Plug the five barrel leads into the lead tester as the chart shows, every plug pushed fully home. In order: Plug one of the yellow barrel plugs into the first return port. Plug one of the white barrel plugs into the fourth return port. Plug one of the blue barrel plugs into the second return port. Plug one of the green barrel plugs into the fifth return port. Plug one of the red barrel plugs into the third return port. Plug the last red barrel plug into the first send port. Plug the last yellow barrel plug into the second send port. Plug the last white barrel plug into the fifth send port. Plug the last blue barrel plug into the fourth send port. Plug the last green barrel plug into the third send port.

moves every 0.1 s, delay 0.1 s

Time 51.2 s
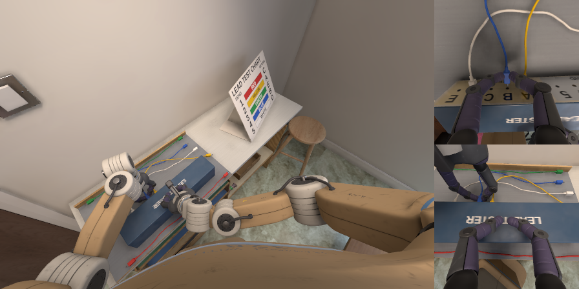C554 R456659304448569550570501571006t500486644i500508643e552600278 L429670304500600500569500572005t500511645i500490646e432607238

Rt500493503 L504499496
Rt500494503i500507502
Rt500494503i500507502
R500499499500500500500t500494503 L500499499
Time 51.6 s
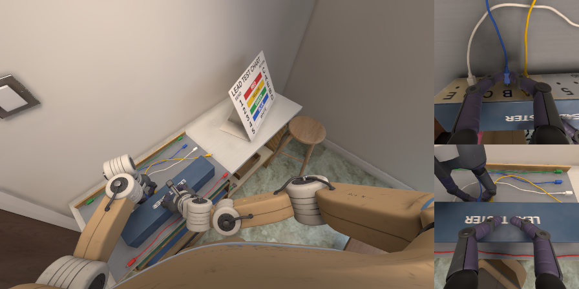C554 R457659304448569551570501571015t500484645i500515645e552600278 L430670303500600500569500572005t500511645i500490646e432607237

Rt500493503i500506503
Ri500505502
R501500499i500502501
Rt500498500
